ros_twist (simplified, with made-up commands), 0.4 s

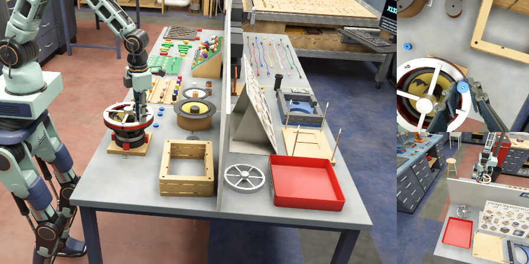R 484 -78 170, 1 1 -100, 56 -83 0, 23. Base. Camera 739 -1230 831, -3 85 -53, 100 6 4

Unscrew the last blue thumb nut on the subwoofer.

twist: {linear: {x: -0.001, y: -0.001, z: 0.000}, angular: {x: -0.03, y: 0.02, z: 2.22}}
gripper: {position: 0.014}
cmd_vel: {linear: {x: 0.000, y: 0.000}, angular: {z: 0.000}}
